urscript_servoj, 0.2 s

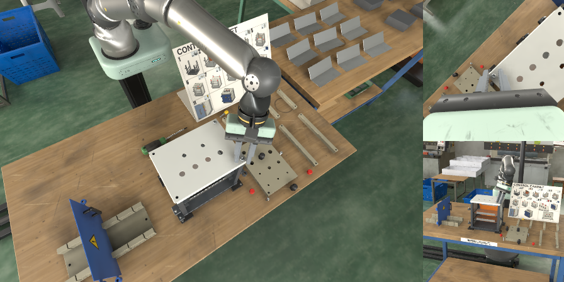R joints -13 58 1 39 -19 70 57, 790 115 238, 29 -24 -93, -62 -78 0, 21. Torso joints 593. Base. Camera 935 -81 750, -40 26 -88, 52 86 2
servoj([-0.2355, 1.0152, 0.0117, 0.6772, -0.3346, 1.2247, 0.9924])
rq_move(206)
set_torso([0.593])
set_base([0.000, 0.000, 0.0000])

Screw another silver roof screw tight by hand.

servoj([-0.1688, 0.9271, 0.1036, 0.8482, -0.3324, 1.0596, 0.6878])
set_base([0.000, 0.000, 0.0001])
